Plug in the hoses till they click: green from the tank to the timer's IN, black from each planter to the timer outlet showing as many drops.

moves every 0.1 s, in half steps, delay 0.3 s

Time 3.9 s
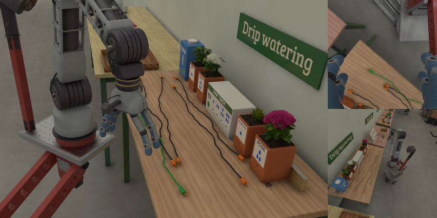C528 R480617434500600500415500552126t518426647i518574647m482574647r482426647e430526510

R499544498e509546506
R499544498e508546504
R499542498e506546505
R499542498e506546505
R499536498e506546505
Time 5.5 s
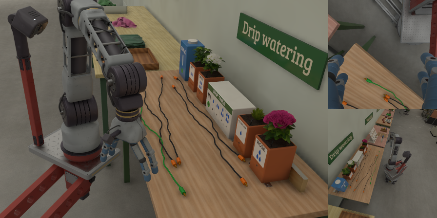C528 R480636433500600499412500548126t518427647i518573647m482573647r482427647e434549513

R500502500500394500500t500508500i500490500m500490500r500510500
R500502500500394500500t500506500i500490500m500490500r500510500
R500500500500394500500t500505500i500489500m500489500r500511500
R500500500500394500500t500506500i500489500m500489500r500511500
R500500500500394500500t500507500i500489500m500489500r500511500
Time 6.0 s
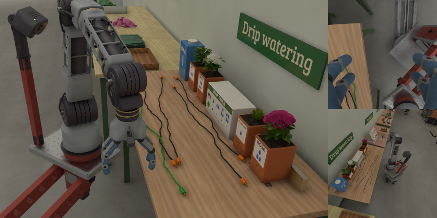C528 R480636433500600499405500470101t518441647i518558647m482558647r482442647e434549513

R500500500500394500500t500508500i500489500m500489500r500511500
R500500500500394500500t500508500i500489500m500489500r500511500
R500500500500392500500t500508500i500489500m500489500r500511500
R500500500500392500500t500508500i500489500m500489500r500511500
R500500500500394500500t500509500i500488500m500488500r500512500
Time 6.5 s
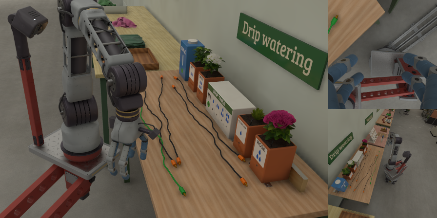C528 R480636433500600499466499406074t518452647i518542647m482542647r482458647e434549513

R500500500500394500500t500509500i500494500m500494500r500506500
R500502500500394500500t500510500i500494500m500494500r500506500
R500500500500394500500t500511500i500496500m500496500r500504500
R500500500500394500500t500506500
R500500500500392500500t500506500
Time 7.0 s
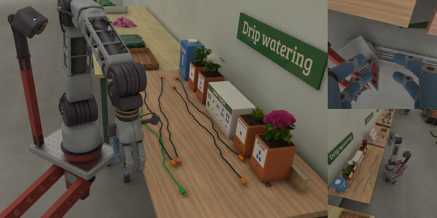C528 R480636433500600499555499416045t518465647i518526647m482526647r482474647e434549513

R500500500500392500500t500504499i500495499m500495499r500505499
R500500500500396500500i500500499m500500499r500500499
R500500500500410500500t500501500
R500502500500430500500i500502500m500502500r500498500
R500500500500458500500
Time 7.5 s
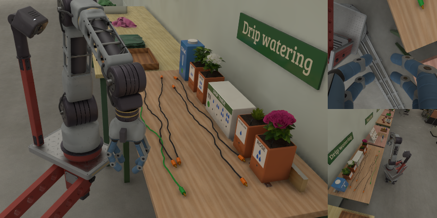C528 R480636433500600499600500493028t518477647i518521647m482521647r482479647e434549513

R500500500
hold
hold
R510502510498498501500
R521504522498496501500
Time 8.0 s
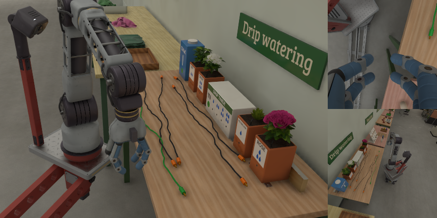C528 R480636433500600500590500543028t518478647i518522646m482522646r482478646e434549513

R531504544500492500500
R537506562502488499500
R540510584500482500500
R540512597501476502500
R537512606501472502500
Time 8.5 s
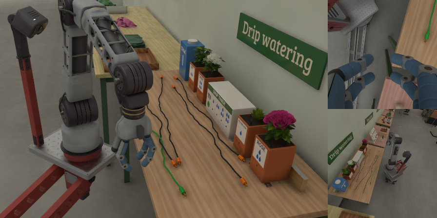C528 R484637439500600499588500547028t518478647i518522646m482522646r482478646e435549515

R534514609502468499500
R529514609502466499500
R526514609502464499500
R524514609503462500500
R518514608503462500500
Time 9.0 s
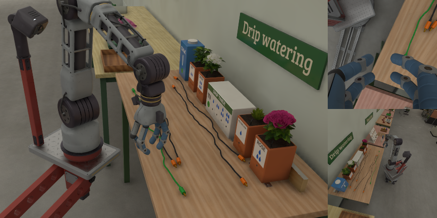C528 R494640464500600499575501566028t518478647i518522646m482522646r482478646e431547526

R516514604503462500500
R513512601500460500500
R510512596500460500500
R506512594503460500500
R504514591503462500500
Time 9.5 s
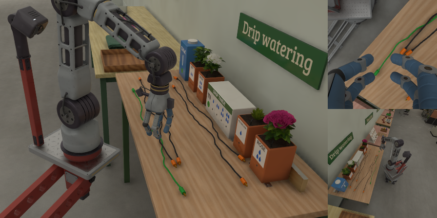C528 R500644491499600500550501587028t518478647i518522646m482522646r482478646e425546534

R504512591503462500500
R501512590503460500500
R498512587503460500500
R497514586500462500500
R497512586500462500500
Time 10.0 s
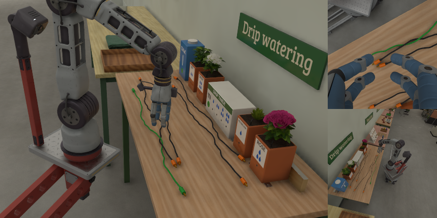C528 R502647514499600500518501598028t518478647i518522646m482522646r482478646e420545537

R493512586501460502500
R491512583503460500500
R489512584503462500500
R487512585501462502500
R486512586501460502500
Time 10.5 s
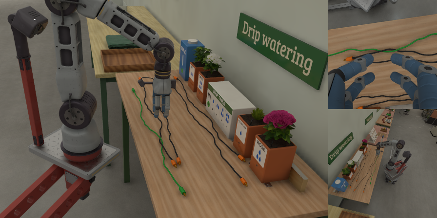C528 R501650536498600499483501599028t518478647i518522646m482522646r482478646e418545537

R483512586500460500500
R480512586502460499500
R478514587501462502500
R476512591501462502500
R475512592501462502500
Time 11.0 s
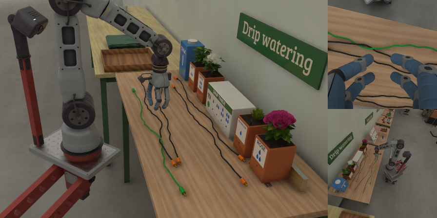C528 R498653558498600498451501587028t518478647i518522646m482522646r482478646e419545537

R469512594503460500500
R467516595501460502500
R461514600501460502500
R457516602501462502500
R453514603503464500500
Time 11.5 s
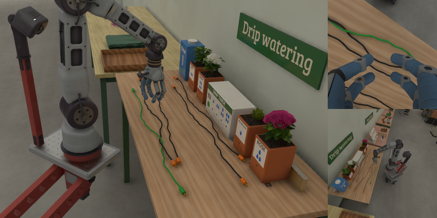C528 R492656581498600497424500565028t518478647i518522646m482522646r482478646e424545539

R450516602501466502500
R445514598500468500500
R441514593500472500500
R441510579503476500500
R448510564501482502500
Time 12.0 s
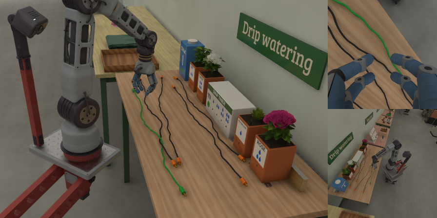C528 R481660607499600496408500538028t518478647i518522646m482522646r482478646e430546547

R457506543501488502500
R467506526501494502500
R481500511
hold
R500500500
